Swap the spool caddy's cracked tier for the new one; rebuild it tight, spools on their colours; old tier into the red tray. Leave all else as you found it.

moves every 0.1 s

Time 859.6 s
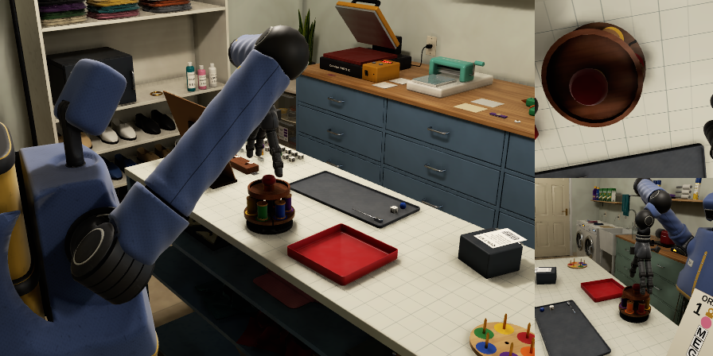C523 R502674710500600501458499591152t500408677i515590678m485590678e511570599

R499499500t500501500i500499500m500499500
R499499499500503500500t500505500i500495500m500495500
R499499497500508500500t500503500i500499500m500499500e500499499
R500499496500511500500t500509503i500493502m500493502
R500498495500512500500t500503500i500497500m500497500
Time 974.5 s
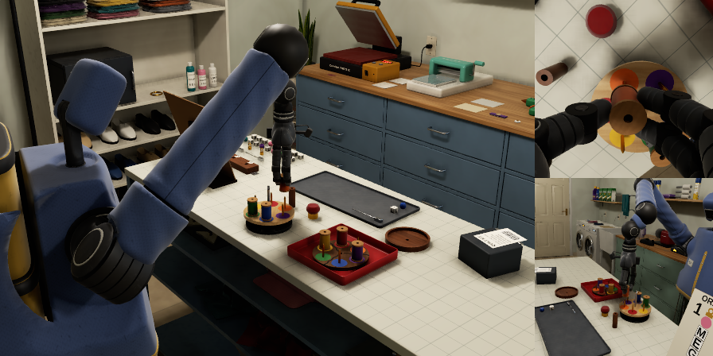C523 R515686705500600497484498401018t500479675i515521678m485519677e510569598

R500508501498500499500
R500515501
R499521501498500499500
R499522500
R499522500
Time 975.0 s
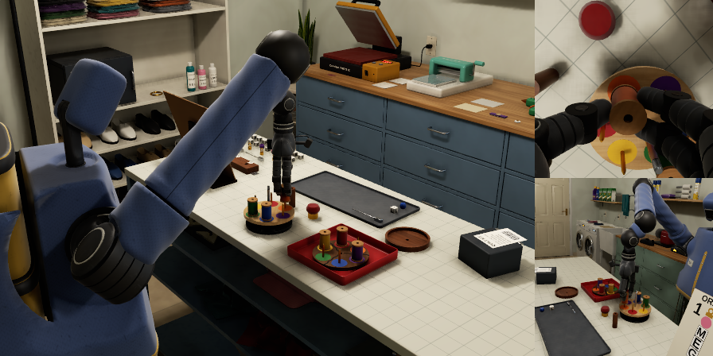C523 R516696705501600495484495402018t500479675i515521678m485519677e511573603

R499520499t500509497i500491497m500494498
R499512499t500503499i500497499m500498499
Rt500499500i500501500m500501500
Rt500498500i500502500m500502500
Rt500497500i500503500m500503500
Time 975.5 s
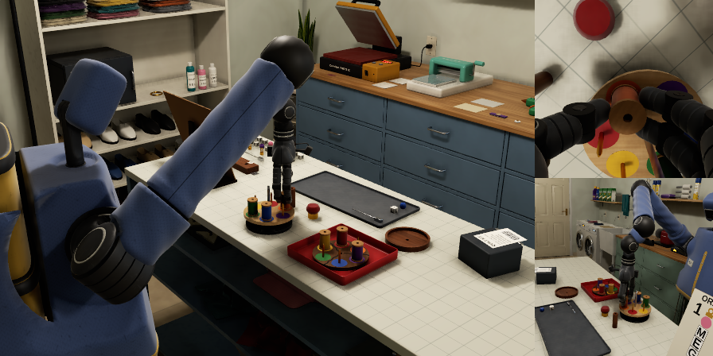C523 R516700705501600495483495402023t500476676i515523678m485521677e513576603

Rt500496500i500504500m500504500
Rt500491500i500508500m500510500
Rt500493500
hold
Rt500498501m500503501
hold
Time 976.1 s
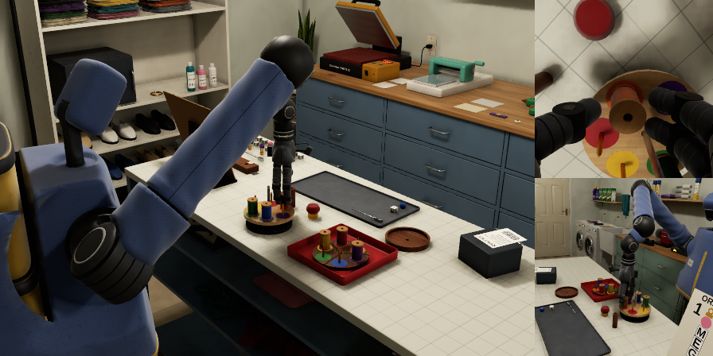C523 R516700705501600495483495401042t500467676i515531678m485532678e514576603

hold
R499485500e493492499
R499473500
R502473494500499500500
R508482487500498500500
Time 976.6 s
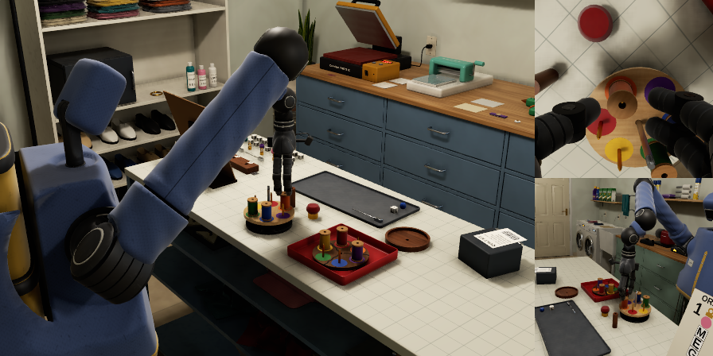C523 R517692704501600495484495401042t500467677i515531678m485532678e510571601

R518491475500496500500
R525496463500494500500
R531498453501493501500
R534497449501493501500e517492454
R536497447500492501500
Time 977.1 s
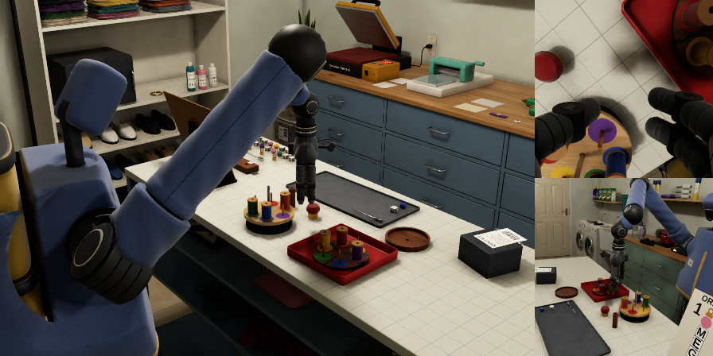C523 R533690681501600497496497400042t500467677i515531678m485532678e518566581

R535497448500492500500
R535498449500492500500
R535498449500492500500
R536498448499492500500
R535497449499492500500e513505457
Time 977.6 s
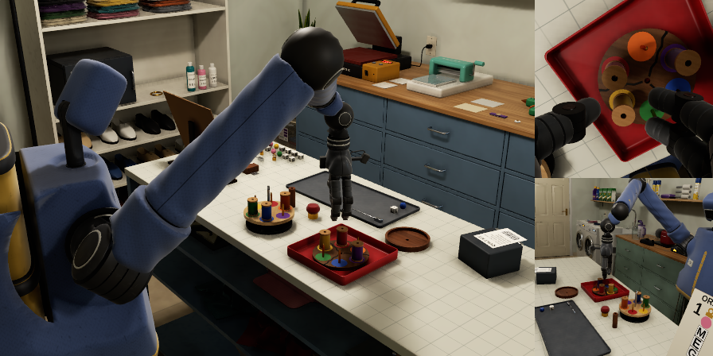C523 R553689653501600497512497401042t500467677i515531678m485532678e524563556

R530498455500493500500e521516457
R526500462500494500500e522520463
R517504475499496500500
R508506488
R501504497
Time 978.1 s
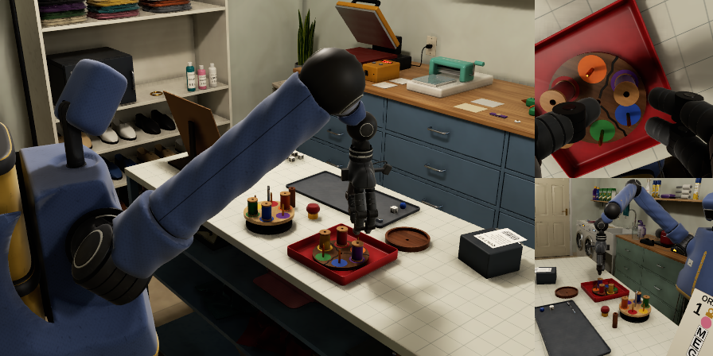C523 R563691638500600498519498402042t500467677i515531678m485532678e532570539

R499501500
hold
R499499500
R499500500
R498508500
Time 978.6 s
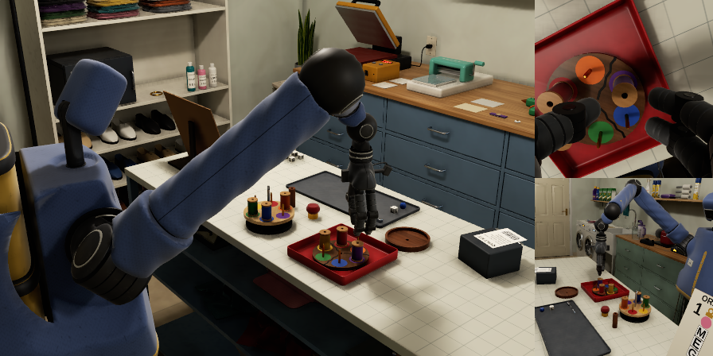C523 R563692638501600497519497402042t500467677i515531678m485532678e532570539

R497518499
R498526499
R498528499
R498526500
R499520500e513518500
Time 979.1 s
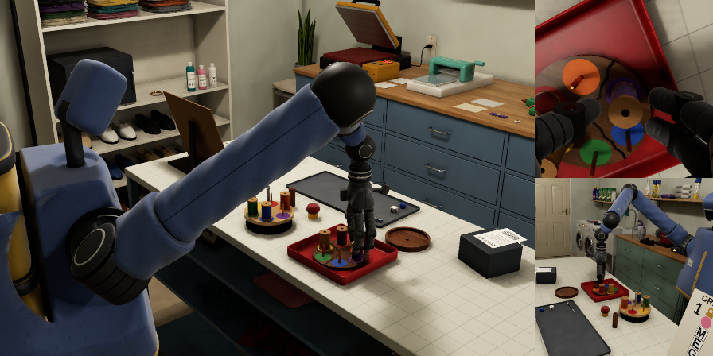C523 R563706638500600497519497402042t500467677i515531678m485532678e537577540

R499510500e511515498
R499502500
hold
Rt500505500i500496500m500495500
Rt500513500i500488500m500487500
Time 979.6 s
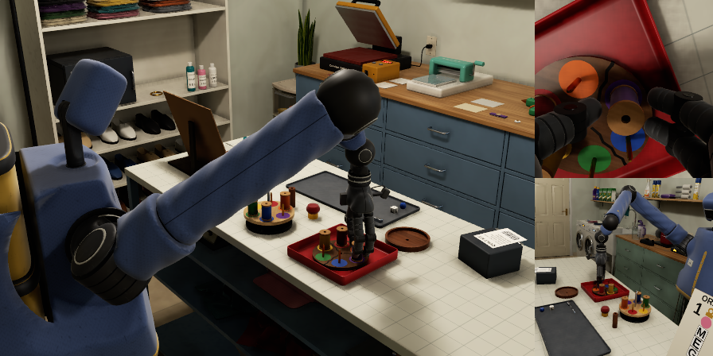C523 R563708637500600497519497402037t500470677i515529678m485529678e539580540

Rt500513500i500488500m500487500
Rt500503499i500498499m500497499
Rt500506497i500496498m500496498
Rt500511495i500493497m500492496
Rt500514495i500490497m500489496
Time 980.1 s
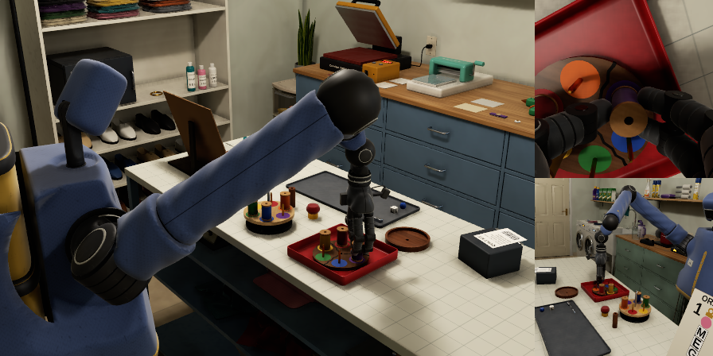C523 R563708637500600497519497402019t500479675i515521677m485521677e539580540

hold
hold
R498482500
R498465501
R498451501
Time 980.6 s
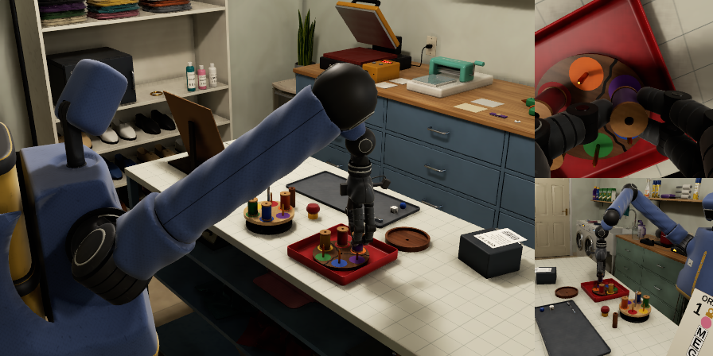C523 R563699638501600498519498402019t500480675i515521677m485521677e537577538

R498448502500499500500e481476498
R493454508500498500500
R485465516499497500500
R475481528499495500500
R465493539500494500500
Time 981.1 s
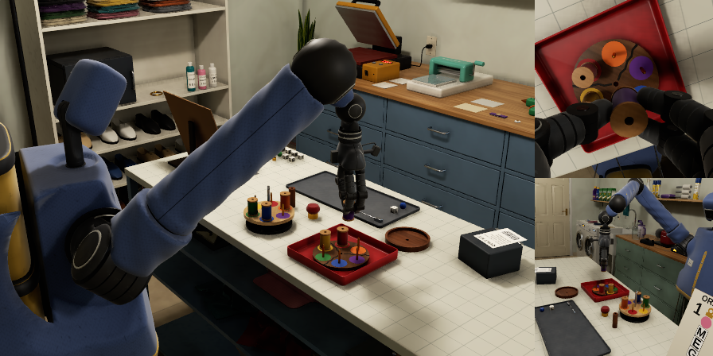C523 R555681646501600498525497403019t500480675i515521677m485521677e528566542

R458499546500492500500e493497538
R455499549500491500500e490496543
R453499550500491500500e490498545
R453500550500491501500e490501544
R454500550501491501500e488502545
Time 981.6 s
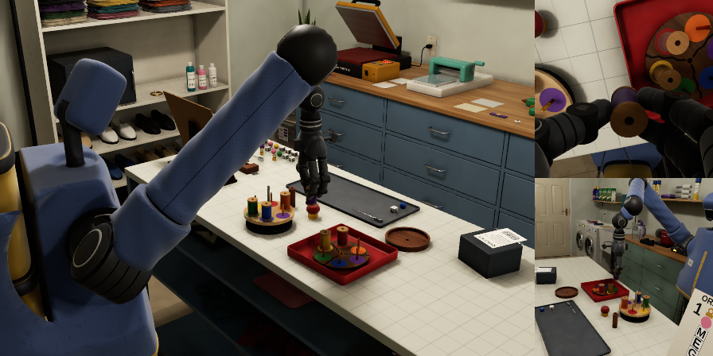C523 R531681673501600497540497409019t500480675i515521677m485521677e522564565

R455500549501491500500
R459500544501492500500
R466502537500494500500
R478509523500496501500
R488514512501498501500
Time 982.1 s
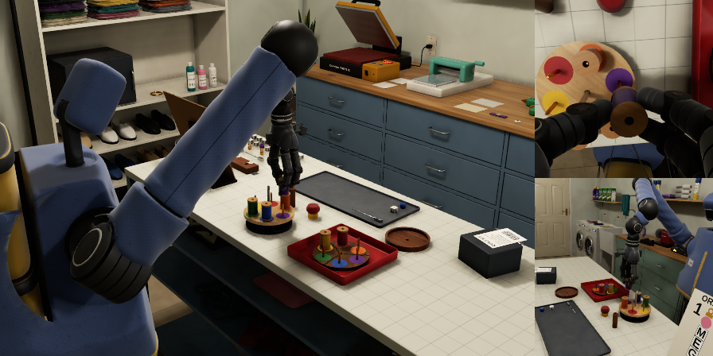C523 R514684691501600497550497414019t500480675i515521677m485521677e515565585

R496510503501499500500
hold
hold
hold
R499508502
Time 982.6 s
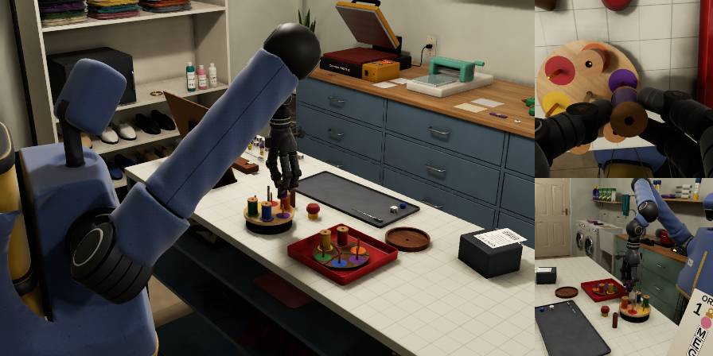C523 R513686692501600498551497414019t500480675i515521677m485521677e516567586

R499516504499500499500
R499522503
R499522501
R499522500500500499500
R498521500t500508497i500493498m500492498
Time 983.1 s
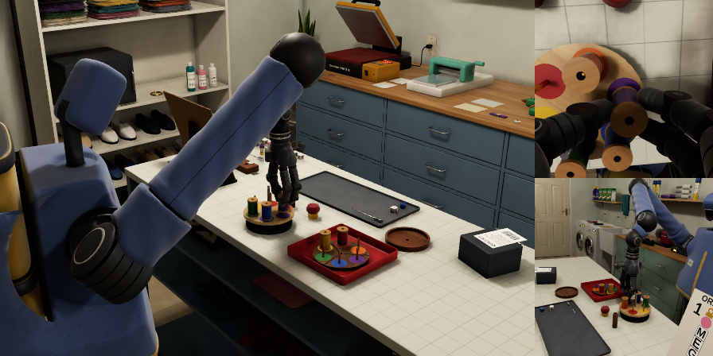C523 R514698693503600496551496414019t500480675i515521677m485521677e519572591

R498512500t500503499i500498499m500497499
R498503500t500499500i500501500m500501500
Rt500498500i500502500m500502500
Rt500497500i500503500m500503500
Rt500496500i500504500m500504500
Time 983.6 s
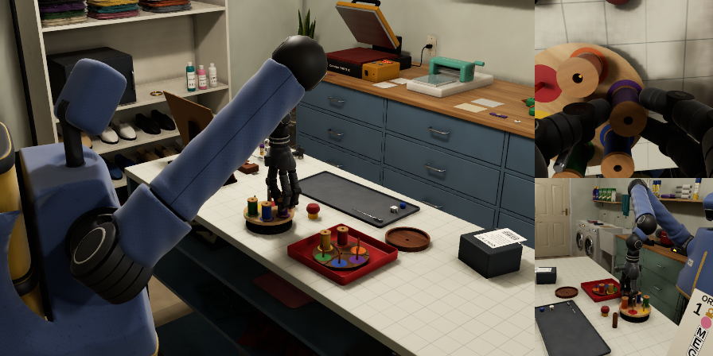C523 R513700692503600497551496414025t500476676i515524677m485524678e520574592

Rt500491500i500508500m500508500
Ri500507501
hold
Rt500498501
hold
hold
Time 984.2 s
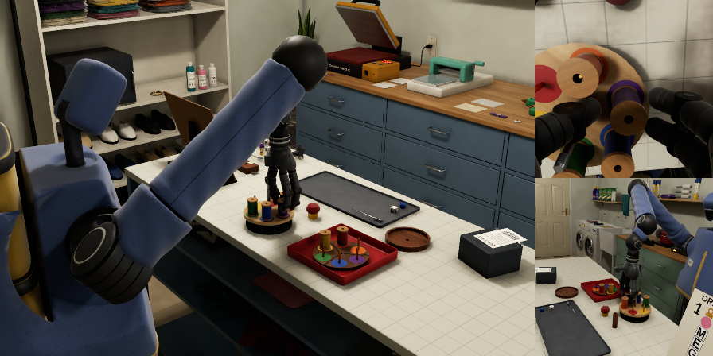C523 R513700692503600497551496414041t500467677i515531678m485531678e520574592

R499484500
R500471500e489485494
R502468497500502500500
R507476493500504500500
R519488485500508500500
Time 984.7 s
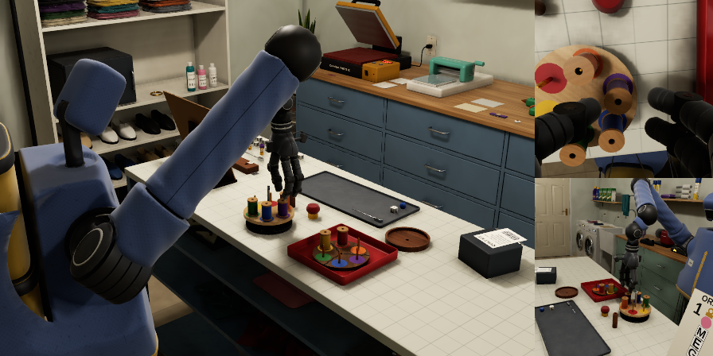C523 R516688690503600497547496412041t500467677i515531678m485531678e516568587

R530498477500512500500
R536502471500515500500
R539502468500517500500
R540502467500518500500
R540503467500517500500e518508470
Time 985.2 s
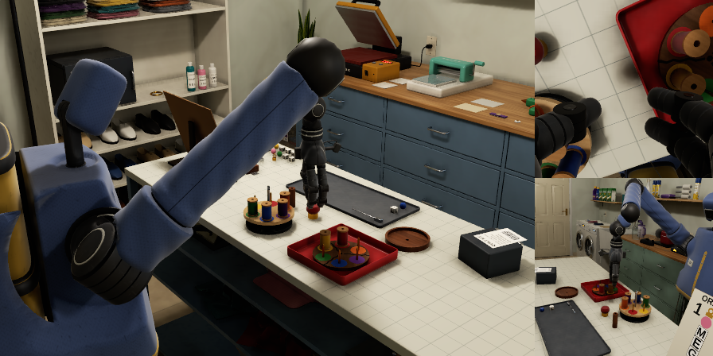C523 R537690674501600497519497402041t500467677i515531678m485531678e527571572

R539503467500517500500e516508471
R538503468500517500500e515509472
R532502473500514500500
R525501480500511499500
R513499490500506499500
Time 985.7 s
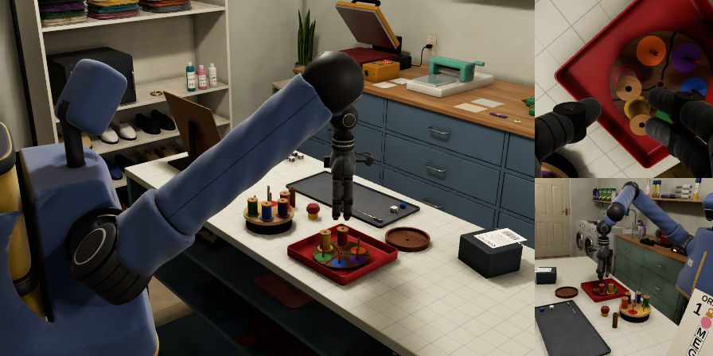C523 R555692660499600498494498400041t500467677i515531678m485531678e534575557

hold
hold
hold
R499509500500501500500
R499519499500502500500
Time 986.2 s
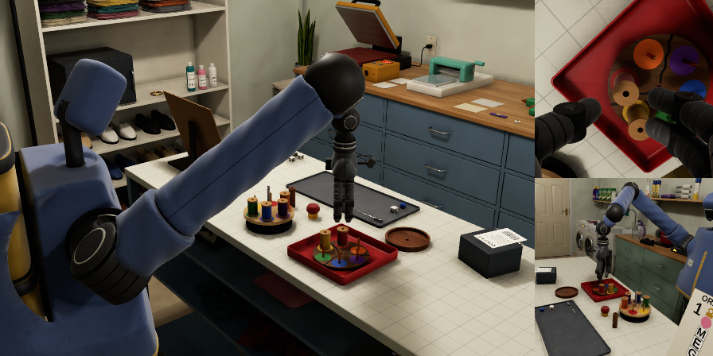C523 R555694659499600498492498400041t500467677i515531678m485531678e535576556

R499527499
R499529500
R498526501
R498520500
R498510500
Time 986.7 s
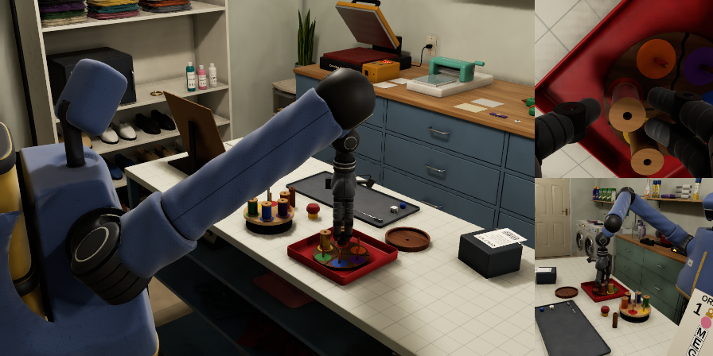C523 R555708659499600498492497400041t500467677i515531678m485531678e540584558

R499503500
hold
Rt500505500i500496500m500497501
Rt500513500i500488500m500489501
Ri500488500m500488500
Rt500506500i500495500m500494500
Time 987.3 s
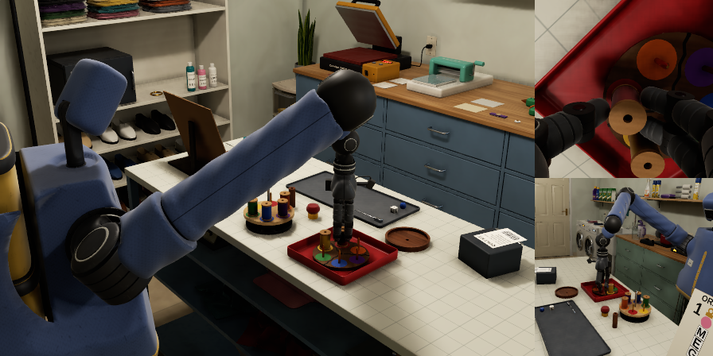C523 R555708659499600498492498400024t500477677i515523679m485523679e540584558

Rt500502499
Rt500507497i500494498m500496498
Rt500513495i500490496m500492497
Rt500516494i500487495m500489496
hold
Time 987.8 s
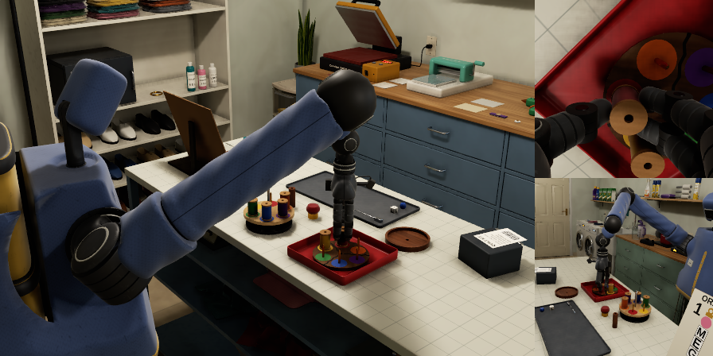C523 R555708659499600498492498400021t500479676i515523678m485521678e540584558

Ri500487496
Rt500512495i500489496m500492497
Rt500510496i500491497m500494498
hold
R499496501
R499482501i500490497e493490501
R498466500
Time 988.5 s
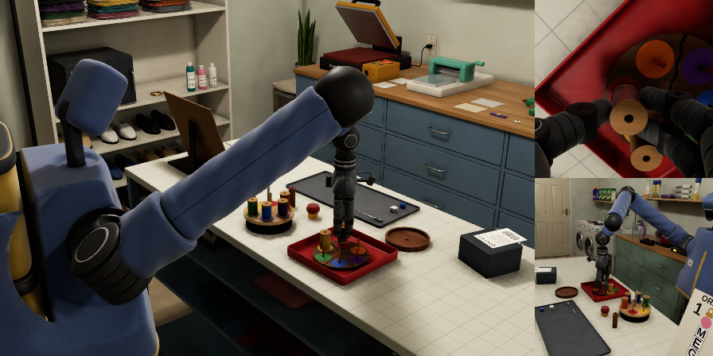C523 R555704659499600498492498400021t500478676i515523678m485521678e539582558

R498453500
R497448502500501500500
R492454508499504500500t500511496m500493498
R485466516499509500500t500513496i500489497m500492498
R474481528499516500500t500514495i500487496m500491497
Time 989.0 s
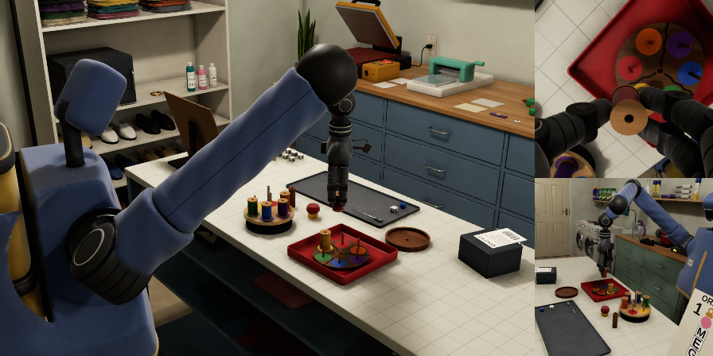C523 R551681664499600498482498402021t500479676i515523678m485521678e531572558

R465492538500522500500m500490497e494503533
R458499546500526500500e486498541
R454500549500529499500e484498545
R453499550500530499500e489506546
R453499550500530500500e486507545
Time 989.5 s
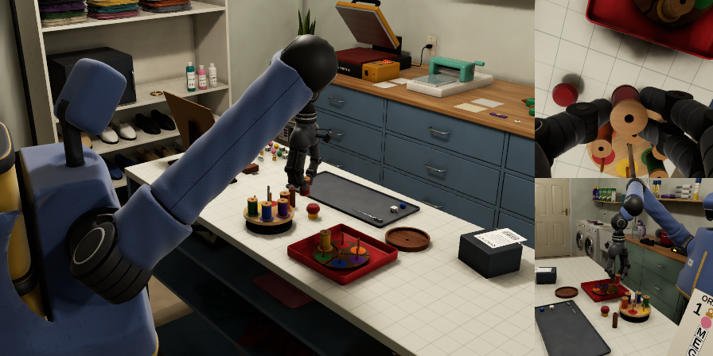C523 R528681689499600497436497423020t500479676i515523678m485521678e524571579

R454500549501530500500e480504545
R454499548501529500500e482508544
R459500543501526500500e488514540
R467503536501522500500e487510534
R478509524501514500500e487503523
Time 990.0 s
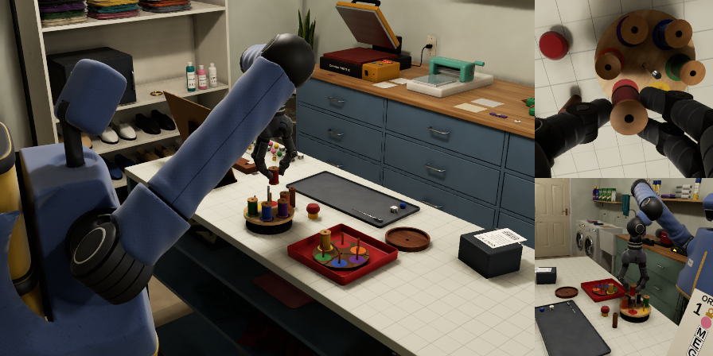C523 R507682711498600499408498461020t500479676i515523678m485521678e514575601

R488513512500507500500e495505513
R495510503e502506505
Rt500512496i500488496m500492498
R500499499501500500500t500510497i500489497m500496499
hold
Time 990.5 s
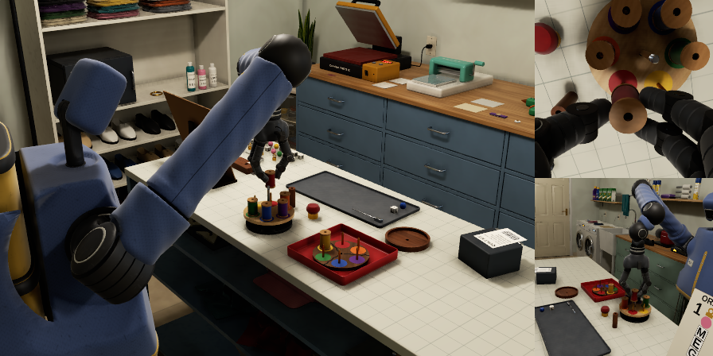C523 R505686713498600499407498464020t500479677i515523678m485519678e512575604

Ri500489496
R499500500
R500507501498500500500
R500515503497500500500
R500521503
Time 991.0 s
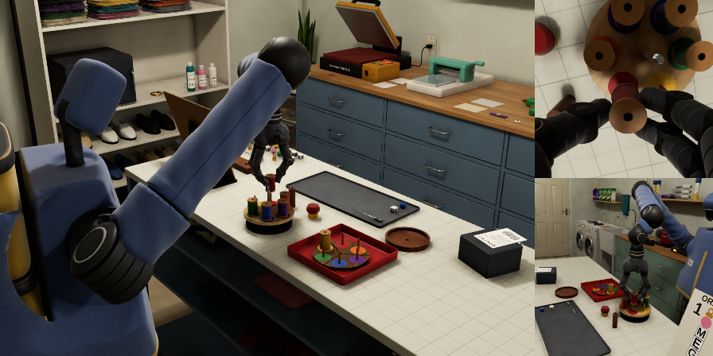C523 R505690714497600496407496464020t500479677i515523678m485520678e512577607

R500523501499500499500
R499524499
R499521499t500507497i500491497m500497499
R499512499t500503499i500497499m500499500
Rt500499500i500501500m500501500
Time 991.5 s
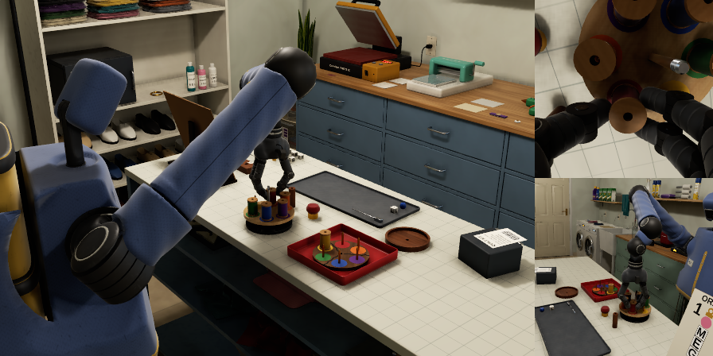C523 R506701714498600496407497464021t500478677i515524678m485520678e515584610

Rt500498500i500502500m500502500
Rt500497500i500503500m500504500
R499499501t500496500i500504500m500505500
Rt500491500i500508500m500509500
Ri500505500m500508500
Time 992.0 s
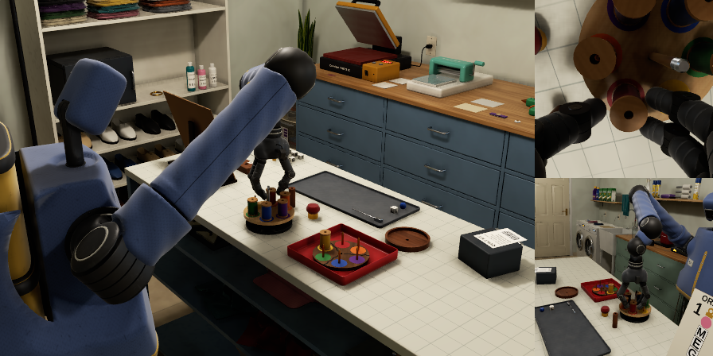C523 R506701714498600496407497464036t500470677i515531678m485528678e515584610

hold
hold
hold
hold
R499485500
R499469499e489484496
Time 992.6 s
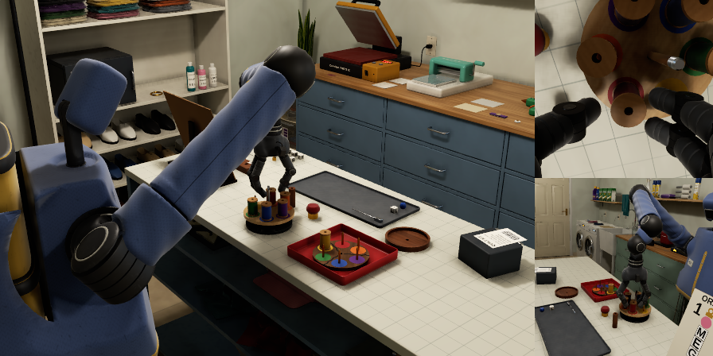C523 R506697714498600496407497464042t500467677i515532678m485531678e515583610

R500458498e485478493
R501458495500501500500e487479491
R506467488500503500500
R513481479500505500500
R521494466500507500500
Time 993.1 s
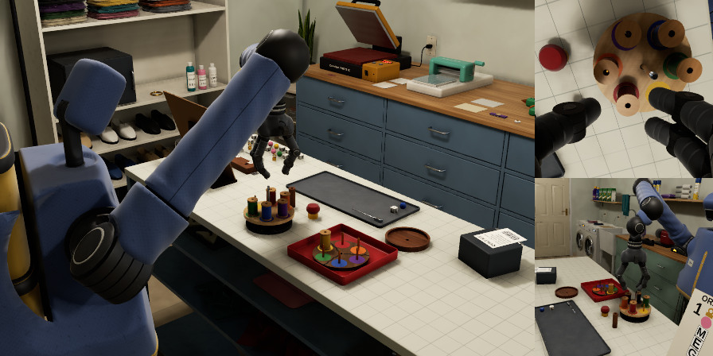C523 R510681707498600497405497469042t500467677i515532678m485531678e511572601

R526503456500509500500
R530506450500510500500
R531507449500511500500e530505451
R531507449501511500500e527505450
R531508448500511500500e525506449
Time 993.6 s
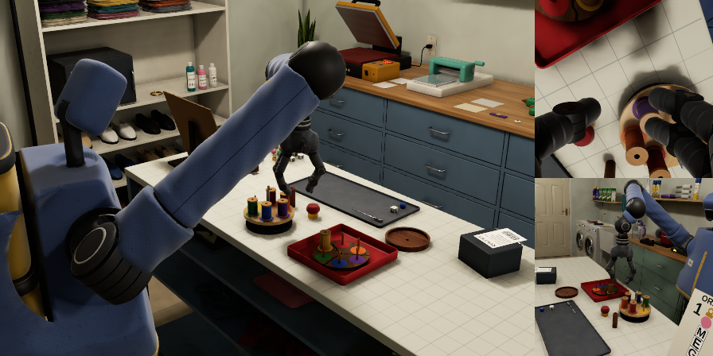C523 R527685680498600499401498488042t500467677i515532678m485531678e527574575

R531508448500512500500e522508450
R529507450500511500500e519509451
R527506455500510500500e515508457
R522505463500508500500
R514507476500506499500
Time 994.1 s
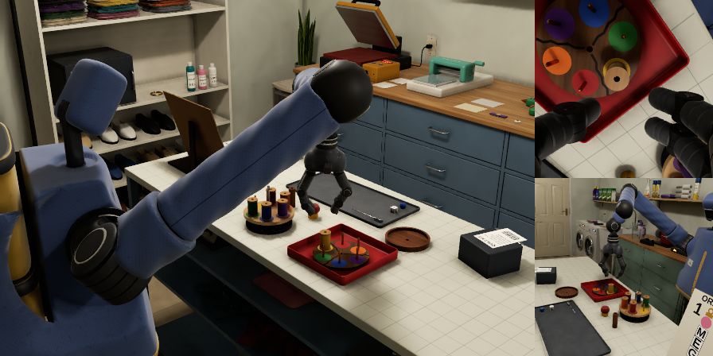C523 R542689656497600501400497507042t500467677i515532678m485531678e537578550

R507510487499503499500
R502507496
hold
hold
hold
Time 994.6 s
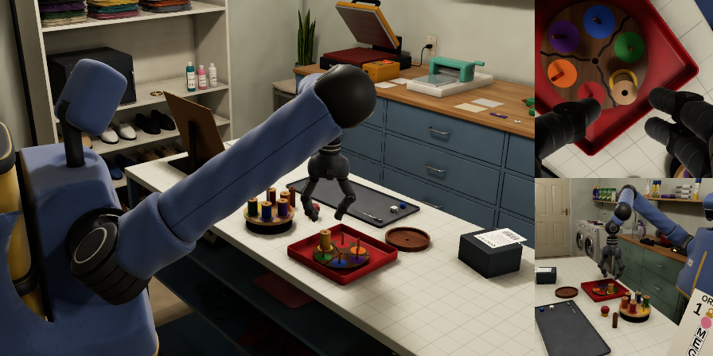C523 R543692654498600500400498508042t500467677i515532678m485531678e539579547

R499508500
R499519500
R499527500
R499529500e510516504
R498526500
